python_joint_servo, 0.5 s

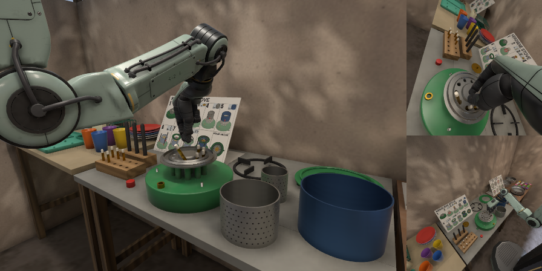R joints 2 -3 116 35 -97 -61, 453 110 194, 0 1 -100, 36 93 1, 0, tips 19 48 148, 22 65 151, 8 52 84, -14 49 75. Torso joints 778. Base. Camera 51 -386 357, 67 70 -25, 72 -69 -3
arm.servo_j([0.039, -0.049, 2.021, 0.619, -1.701, -1.072])
arm.gripper.move(0.000)
arm.move_thumb(0.019, 0.048, 0.148)
arm.move_index(0.022, 0.065, 0.151)
arm.move_middle(0.008, 0.052, 0.084)
arm.move_ring(-0.014, 0.049, 0.075)
torso.move(0.778)
base.move(0.000, 0.000, 0.000)

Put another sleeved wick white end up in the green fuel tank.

arm.servo_j([0.029, -0.082, 2.095, 0.624, -1.739, -1.200])
arm.gripper.move(0.020)
arm.move_thumb(0.019, 0.029, 0.148)
arm.move_index(0.020, 0.084, 0.150)
arm.move_middle(0.008, 0.052, 0.090)
arm.move_ring(-0.014, 0.048, 0.079)
